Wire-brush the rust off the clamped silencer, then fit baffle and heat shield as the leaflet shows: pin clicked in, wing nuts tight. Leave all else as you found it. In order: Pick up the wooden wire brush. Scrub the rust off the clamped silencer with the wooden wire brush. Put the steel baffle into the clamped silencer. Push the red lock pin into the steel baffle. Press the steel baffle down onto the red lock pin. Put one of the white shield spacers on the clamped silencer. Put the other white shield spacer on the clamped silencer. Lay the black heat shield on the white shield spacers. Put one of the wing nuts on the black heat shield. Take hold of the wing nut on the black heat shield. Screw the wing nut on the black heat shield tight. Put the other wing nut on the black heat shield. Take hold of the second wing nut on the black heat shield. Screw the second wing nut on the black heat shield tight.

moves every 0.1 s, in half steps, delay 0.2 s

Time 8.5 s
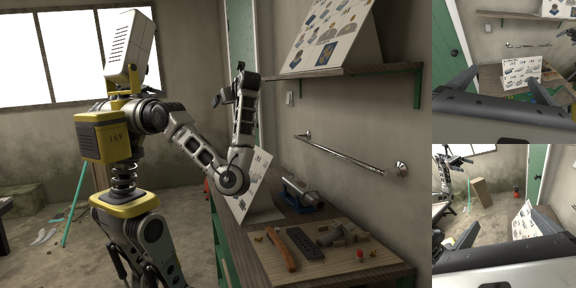C513 R513520507474532591596495529110e510568432 L428510614595530490485514402110e349558600

B511500497
B510500498
B510500498
B510500498
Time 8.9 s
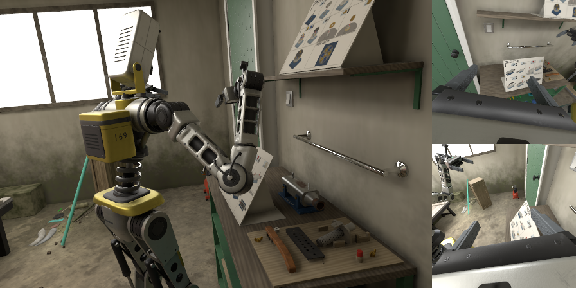C513 R516520510475532591596495528110e513568435 L432510617595530489484514402110e353558605

B510500498
B510500498
B510500498
B509500498
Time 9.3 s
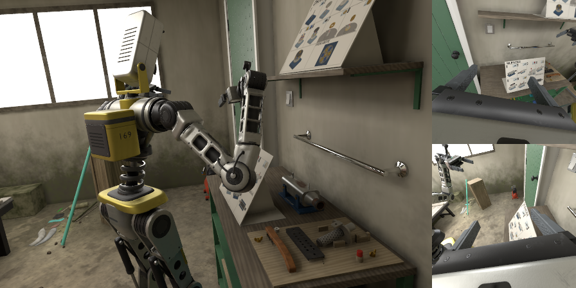C513 R519520513476532592596495527110e515568438 L435510621595530489484514402110e357558608

B508500498
B507500498
B506500498
B506500499
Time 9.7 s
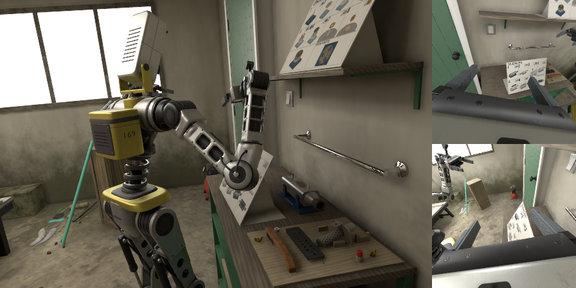C513 R522520515476532592596495527110e517568440 L438510623595530488483514402110e360558612

B505500499
B504500499
B503500499
hold
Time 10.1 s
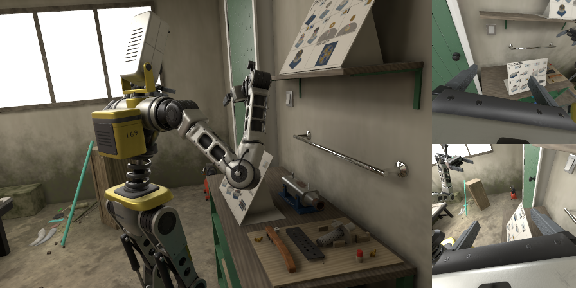C513 R523520517476532592596495526110e518568441 L440510625595530488483514403110e361558613

B501500500
hold
hold
hold
hold
